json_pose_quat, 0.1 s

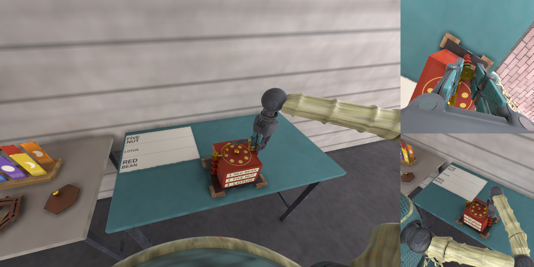R 578 -368 188, 0 -1 -100, -95 -31 0, 25. Base. Head -10 41. Camera 133 -16 695, 74 -13 -66, -17 -98 0
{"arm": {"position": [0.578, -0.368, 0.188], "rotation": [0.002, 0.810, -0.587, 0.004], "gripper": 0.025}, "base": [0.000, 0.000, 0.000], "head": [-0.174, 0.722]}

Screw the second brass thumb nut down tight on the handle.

{"arm": {"position": [0.578, -0.368, 0.189], "rotation": [-0.001, 0.660, -0.751, 0.001], "gripper": 0.000}, "head": [-0.171, 0.722]}
